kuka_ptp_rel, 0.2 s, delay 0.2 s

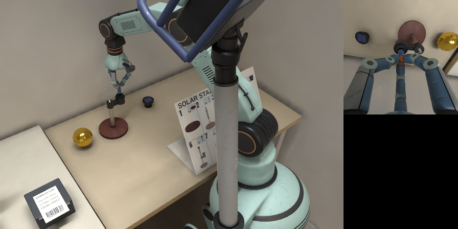R joints -3 29 76 0 65 -57, 557 32 225, 0 1 -100, 50 86 1, 9, tips 0 -12 146, 11 7 146, -11 6 146. Torso joints 220. Base. Camera -309 697 1020, 49 -56 -67, -75 -66 2

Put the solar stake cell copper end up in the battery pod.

PTP_REL {A1 -0.03, A2 0.33, A3 0.20, A4 -0.01, A5 -0.51, A6 0.04}
GRIP(0.0)
